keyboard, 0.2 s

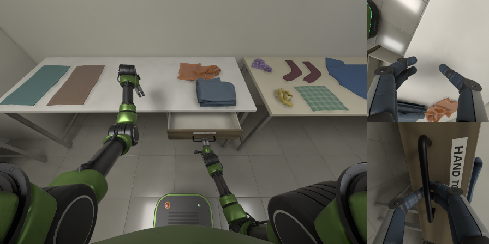R 156 864 437, -2 25 97, -1 -97 25, 0, tips 0 -5 143, 12 0 143, -12 0 143. L -302 622 689, 9 99 11, -44 -6 90, 44, tips 0 31 146, 12 -30 147, -12 -30 147. Base. Head 0 55. Camera 1552, 0 82 57, 100 0 0

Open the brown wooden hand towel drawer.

R> s5
